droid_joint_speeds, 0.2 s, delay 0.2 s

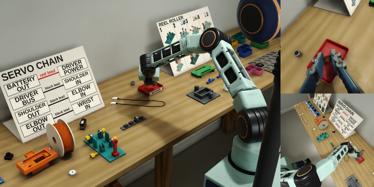R joints 33 63 37 75 84 -49 98, 741 -271 46, 43 -54 -73, -77 -64 2, 20. Torso joints 360. Camera -405 972 995, 60 -61 -51, -71 -70 0

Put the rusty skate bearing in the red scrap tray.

[-0.01, 0.04, -0.02, -0.02, -0.03, 0.01, 0.03, 0.92, 0.000]
